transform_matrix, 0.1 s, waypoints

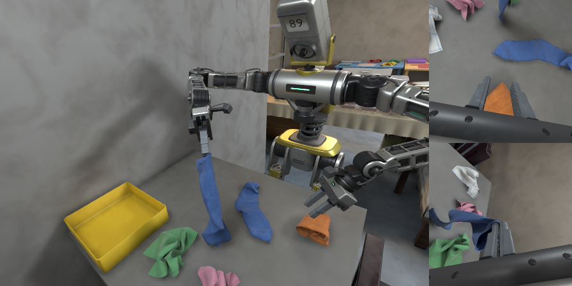R 600 -55 349, 59 64 -49, 38 32 87, 2. L 403 189 128, 40 -50 -77, -78 -63 1, 36. Base. Camera 943 330 637, -63 -63 -45, -68 73 -8
right matrix: -0.713 0.378 0.591 0.600 0.700 0.323 0.637 -0.055 0.050 0.867 -0.495 0.349; gripper: 0.002
left matrix: 0.488 -0.776 0.399 0.403 -0.594 -0.630 -0.499 0.189 0.639 0.007 -0.769 0.128; gripper: 0.036
base: 0.000 0.000 0.000

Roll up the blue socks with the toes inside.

right matrix: -0.712 0.354 0.606 0.556 0.701 0.304 0.646 -0.084 0.044 0.885 -0.464 0.344; gripper: 0.003
left matrix: 0.484 -0.782 0.391 0.402 -0.606 -0.623 -0.495 0.188 0.631 0.002 -0.776 0.127
